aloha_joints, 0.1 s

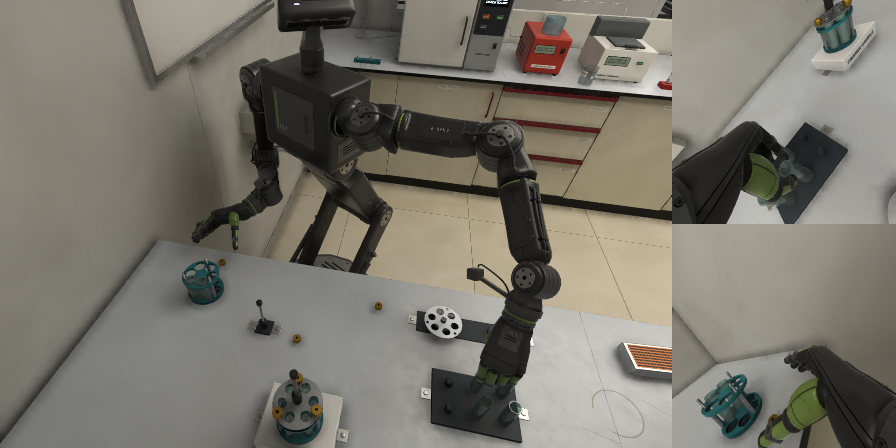R joints -5 9 -53 115 -67 -65 136, 413 -6 57, 79 48 -37, 56 -81 16, 96, tips 15 -12 123, 21 106 124, 4 106 125, -13 107 122, -28 104 102. L joints 56 109 -89 71 144 -35 -53, 261 733 89, 0 1 -100, -98 -20 -1, 11, tips 15 -28 125, 15 -64 126, 6 -43 74, -10 -40 66, -22 -39 60. Torso joints 450. Base. Camera 726 740 824, -54 -49 -69, -68 73 1
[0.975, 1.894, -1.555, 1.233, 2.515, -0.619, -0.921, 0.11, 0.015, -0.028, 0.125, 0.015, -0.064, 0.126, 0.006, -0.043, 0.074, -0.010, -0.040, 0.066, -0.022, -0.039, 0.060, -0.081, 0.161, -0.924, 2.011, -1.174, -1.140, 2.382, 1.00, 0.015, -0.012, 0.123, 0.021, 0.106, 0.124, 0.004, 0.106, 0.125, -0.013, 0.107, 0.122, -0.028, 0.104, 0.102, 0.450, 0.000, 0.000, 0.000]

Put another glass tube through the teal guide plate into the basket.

[0.974, 1.894, -1.556, 1.233, 2.515, -0.618, -0.922, 0.00, 0.016, -0.040, 0.121, 0.017, -0.051, 0.121, 0.006, -0.043, 0.071, -0.010, -0.040, 0.063, -0.021, -0.039, 0.057, -0.081, 0.161, -0.924, 2.011, -1.174, -1.140, 2.382, 1.00, 0.015, -0.012, 0.123, 0.021, 0.106, 0.124, 0.004, 0.106, 0.125, -0.013, 0.107, 0.122, -0.028, 0.104, 0.102, 0.450, 0.000, 0.000, 0.000]
